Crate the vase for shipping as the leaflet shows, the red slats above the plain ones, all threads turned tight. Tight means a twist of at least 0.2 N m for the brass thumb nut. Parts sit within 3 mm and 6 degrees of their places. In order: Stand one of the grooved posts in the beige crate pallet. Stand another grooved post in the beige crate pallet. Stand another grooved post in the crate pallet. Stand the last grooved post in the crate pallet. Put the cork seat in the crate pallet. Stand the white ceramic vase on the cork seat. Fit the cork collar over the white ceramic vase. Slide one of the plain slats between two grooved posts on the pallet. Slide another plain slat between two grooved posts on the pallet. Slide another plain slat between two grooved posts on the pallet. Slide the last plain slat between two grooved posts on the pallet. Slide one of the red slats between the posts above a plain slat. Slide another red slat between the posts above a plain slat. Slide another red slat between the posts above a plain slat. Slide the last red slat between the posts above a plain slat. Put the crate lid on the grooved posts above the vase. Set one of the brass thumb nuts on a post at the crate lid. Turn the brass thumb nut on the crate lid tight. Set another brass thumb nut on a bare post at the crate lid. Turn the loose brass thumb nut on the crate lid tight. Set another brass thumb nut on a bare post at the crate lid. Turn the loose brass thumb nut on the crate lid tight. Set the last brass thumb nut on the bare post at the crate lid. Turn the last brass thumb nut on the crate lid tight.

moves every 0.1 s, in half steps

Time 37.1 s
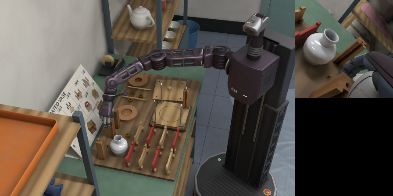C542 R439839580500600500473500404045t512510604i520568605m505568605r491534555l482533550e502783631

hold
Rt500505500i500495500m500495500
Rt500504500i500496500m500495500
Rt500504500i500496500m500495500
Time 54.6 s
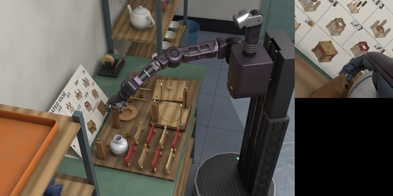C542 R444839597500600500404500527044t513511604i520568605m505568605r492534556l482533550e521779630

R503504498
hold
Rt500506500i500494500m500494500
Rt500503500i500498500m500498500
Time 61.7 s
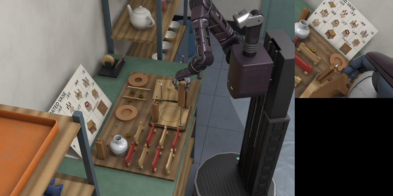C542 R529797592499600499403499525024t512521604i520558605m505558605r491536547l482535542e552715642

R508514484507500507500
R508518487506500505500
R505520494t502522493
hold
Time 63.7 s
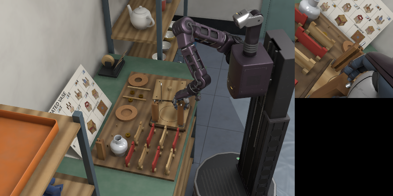C542 R529830592500600498403500525025t513520604i520558605m505558605r491536547l482535542e533738630

R505520497e483528497
R504516495e484528499
R504516495t503523493i499489497m499490497e488526496
R502510496500500500500t503528489i498486495m499487495
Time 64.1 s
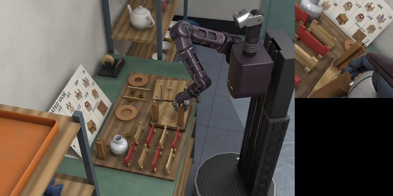C542 R529833591499600498403500526024t512521604i520558605m505558605r491536547l482535542e530743630

R503504498t504530488i498484495m499486495
hold
hold
R500500500502502499500t503526490i499486496m500487495
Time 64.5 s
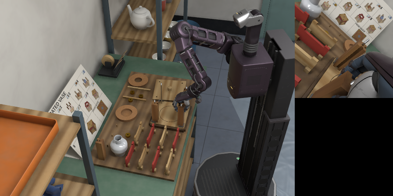C542 R529833591499600498403500526023t513522604i520557605m504558605r491536547l482535542e529743630

R498498504502504499500t502523492i499487497m500488496e508490497
R498504501t502521493i499488497m500490496e502498496
R502512499t502519494i499489497m500491497e493514497
R504516495t501517495i499491497m500493497e487526499
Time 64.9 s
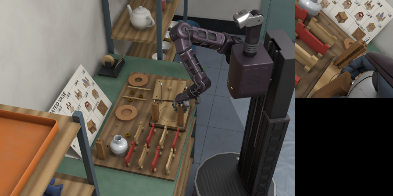C542 R529834592499600498404500527025t513521604i520558605m505558605r491536547l482535542e529744629

R504512495t501515496i499492498m500494498e488524501
R504506495t501513496i499493498
Rt502518495i499490498m500491498
Rt503525491i498486496m500487496
Rt503531488i498483495m499484494
Rt504532487i498482494
Rt502517495i499491498m500492497
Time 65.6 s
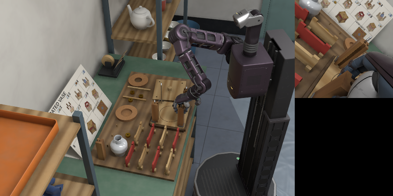C542 R529835591499600498404500527024t513521604i520558605m505558605r491536547l482535542e528747629

Rt500499500i500501500m501500500
Rt500498500i500502500m501502500
Rt500496500i500504500m500504500
Rt500492500i500508500m500508500r500500501l500500501
Rt500492500i500508500m500508500r500497503l500498504
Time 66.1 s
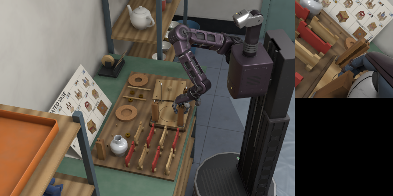C542 R529836591499600498404500527034t512517604i520564605m506564605r491536547l482535543e528747629

Ri500504500m500504500r500498505l500499503
Rr500499503l501499505
Rr500500502
Rr500501503l501499503
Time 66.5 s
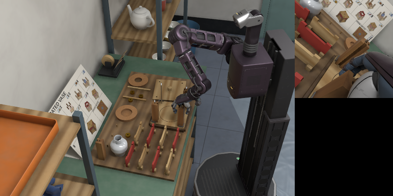C542 R529836591499600498404500527044t512511604i520568605m506568605r492534551l482533548e528747629

R502488499e506486501
R502466499r500500502l500500501e521456502
R502440499502500499500r500500502l500500501e536430509
R502418499503500498500e552410515
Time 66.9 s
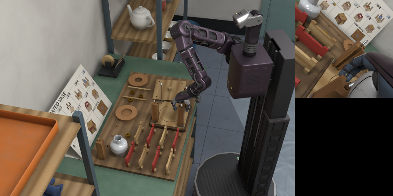C542 R529829591500600499404500527044t512511604i520568605m506568605r492534555l482533550e532739630

R502418499r500500501e549420522
R502436499502500499500e541442520
R500460497502500499500e528464512
Re514484502
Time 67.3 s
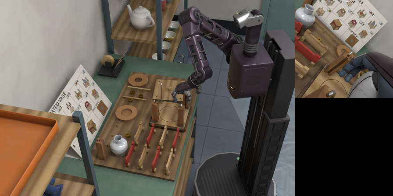C542 R529816591501600500404501527044t512511604i520568605m506568605r492534555l482533550e541726633

R499496498
hold
hold
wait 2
B500500502
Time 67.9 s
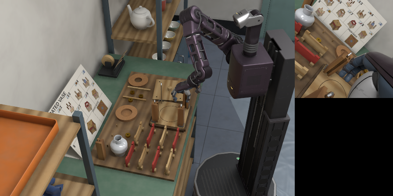C542 R529815591501600500404501527044t512511604i520568605m506568605r492534555l482533550e541726633

B500500509
B500500519
B500500530
B500500539
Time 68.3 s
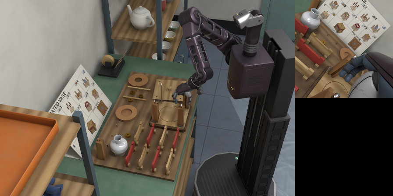C542 R530815586501600500402501522044t512511604i520568605m506568605r492534555l482533550e540726629

B500500548
B500500555
B500500563
B500500569
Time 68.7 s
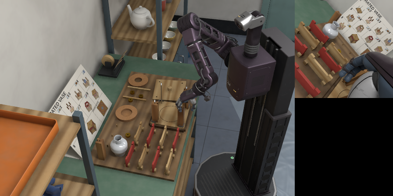C542 R534815572501600500400501506044t512511604i520568605m506568605r492534555l482533550e537726615

B500500573
B500500576
B500500579
B500500579
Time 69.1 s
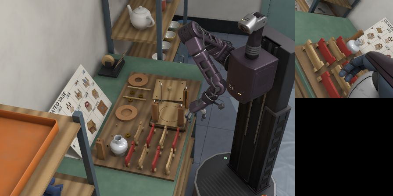C542 R545815553501600501402501483044t512511604i520568605m506568605r492534555l482533550e538726596

B500499579
B500499576
B500500572
B500500568
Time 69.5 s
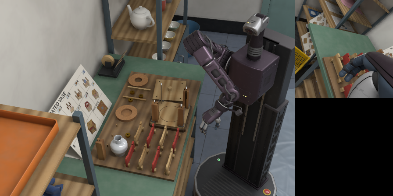C542 R560815538501600501408501460044t512511604i520568605m506568605r492534555l482533550e542726578

B500500562
B501500556
B501500548
B500500538
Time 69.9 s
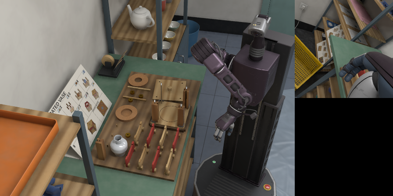C542 R573815528500600501417501445044t512511604i520568605m506568605r492534555l482533550e549726565

B500500529
B500500520
B500500509
hold
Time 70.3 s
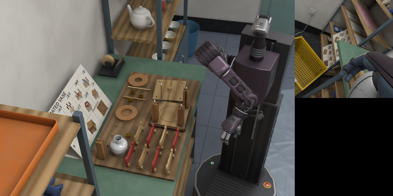C542 R578815525500600501420501439044t512511604i520568605m506568605r492534555l482533550e551726560

hold
R478502503500504500500
R453504506500508500500
R419504510500514500500
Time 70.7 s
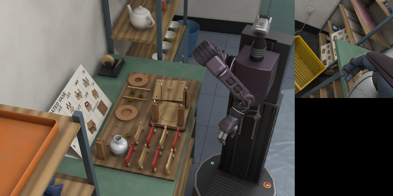C542 R573816526500600501419501442044t512511604i520568605m506568605r492534555l482533550e548726562

R395506515500520500500
R378508517500522500500e422508552
R373508518500524503500e424510558
R371508518500524503500e427514563
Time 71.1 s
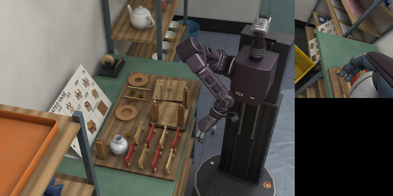C542 R549817529501600500411501455044t512511604i520568605m506568605r492534555l482533550e532728572

R371508518501524502500e431518565
R371506518501524502500e431528568
R371506518500524503500e427544571
R369508516500524503500e433550569
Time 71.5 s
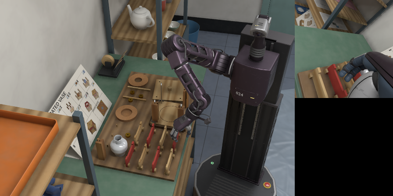C542 R522819533501600501405501470044t512511604i520568605m506568605r492534555l482533550e517734587

R366508518500524503500e441554566
R368508517500524503500e453552558
R368508517500524503500e463550548
R368506517500524503500e469552539
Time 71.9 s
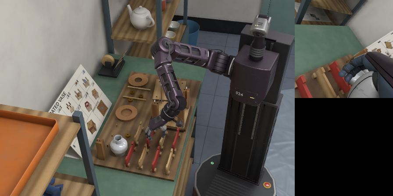C542 R494821537501600500401501487044t512511604i520568605m506568605r492534555l482533550e507745599

R369506516500524503500e471556532
R369506516500526503500e475560520
R368506517500526503500e480558507
R368506517498524501500e486552490
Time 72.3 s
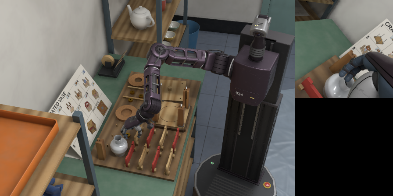C542 R466823541501600501400501505044t512511604i520568605m506568605r492534555l482533550e501757603

R369506516498524501500e492550474
R375506514500522503500
R383506514500522503500
R404504509498518504500
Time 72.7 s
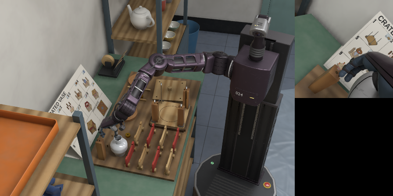C542 R440825545501600501402501521044t512511604i520568605m506568605r492534555l482533550e501766595

R432508504498512504500
R464516501500506503500
R488520501
R500514497
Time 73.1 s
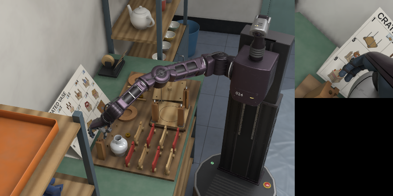C542 R430828546501600500404501527044t512511604i520568605m506568605r492534555l482533550e503774585

hold
hold
hold
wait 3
R506496498
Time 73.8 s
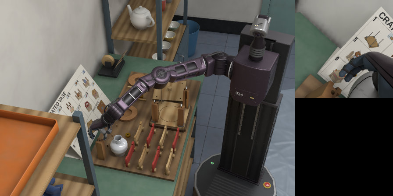C542 R430829545500600500404500527044t512511604i520568605m506568605r492534555l482533550e503774585

hold
hold
hold
R504512502
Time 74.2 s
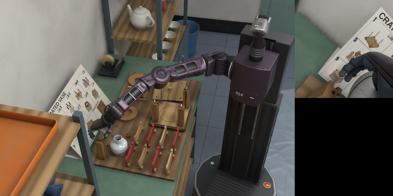C542 R430829545500600500404500527044t512511604i520568605m506568605r492534555l482533550e503774585

R502526503
R501534502
R503534500500502503500
R504530499
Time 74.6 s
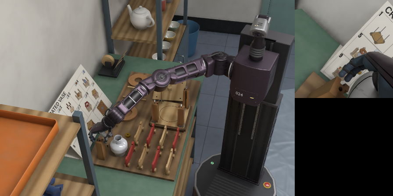C542 R430835545500600500404500527044t512511604i520568605m506568605r492534555l482533550e503778583

R504524502500500500500
R503512500
hold
hold
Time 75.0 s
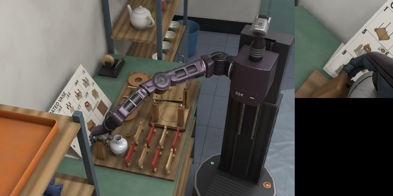C542 R430839545500600500404500527044t512511604i520568605m506568605r492534555l482533550e504781582

Rt500506500i500494500m500494500
Rt500503500i500498500m500498500
Rt501515498i499493499m500493498r500500499l500500499
Rt500504500i500495500m500495500r500499500l500501500
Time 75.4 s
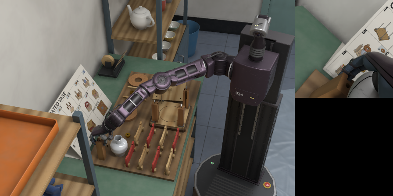C542 R430839545500600500404500527029t513520604i520562605m506562604r492534555l482533550e504781582

Rt500503500l501500500
Ri500499500m500500501
Rt501516496i499494498m499495498r500501498l500500499
Rt503528490i498488496m499488495r500500497l500500498
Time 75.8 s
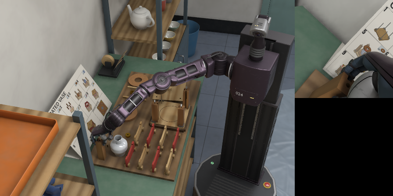C542 R430839545500600500404500527025t513522604i520560605m505560605r492534554l482533549e504781582

Rt504531487i498485496m499485494
Rr500500498l501500498
Rt503530487i499482495m500484494r500500498l501500498
Rr500500498
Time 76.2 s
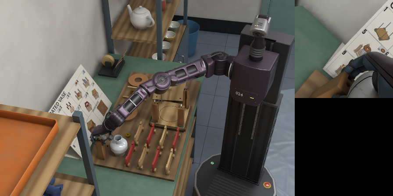C542 R430839545500600500404500527024t513523604i520559605m505560605r492533552l483533547e504781582

Rr500500498l500500498
hold
R504490502t503527489i498486496m499486495r500500498l500500498
R504474502t503526490m499487495r500501498
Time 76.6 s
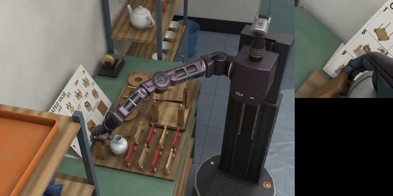C542 R430838545500600500404500527024t513523604i521559605m506560605r492533549l482533545e504780583

R504462502t503525491i498487497l500501498
R504462502t503524491m499487496
R504470502m499488496r499501499
R503484500t503523492l500501499
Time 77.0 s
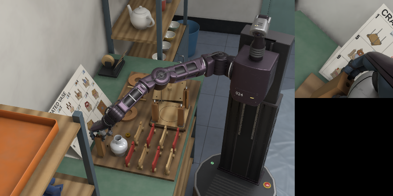C542 R430831545500600500404500527024t513522604i520559605m505560605r492535548l482534543e503776585

Rt502522492i498488497r500501499
Rt502521493m500489496r500501499
Ri499489497
Ri499488497r500501500
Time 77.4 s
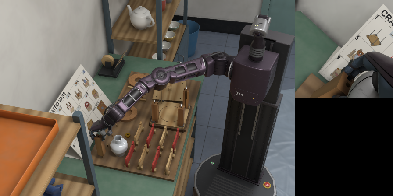C542 R430831545500600500404500527025t513522604i520559605m505559605r492536547l482535543e503776584

R504492502
R503482500t502523492e498486501
R503470500t503524491m499488496e500476500
R506462501t503525491i499487497e502464499
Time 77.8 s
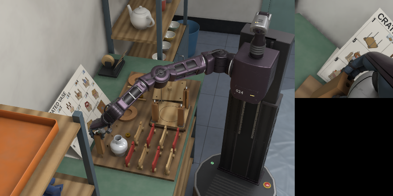C542 R430827545500600500404500527024t513522604i520559605m505559605r492536547l482535543e503773584

R506454501e500456500
R503442500i498486496e500450503
R503438500i498487496e500448503
R504442502e500448503
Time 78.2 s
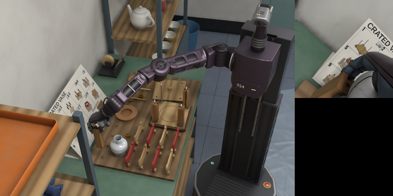C542 R430816545500600500404500527024t513522604i520559605m505559605r492536547l482535543e503763585

R504450502e500452500
R504450502e500452500
R503450500e500454500
R503450500e500454500
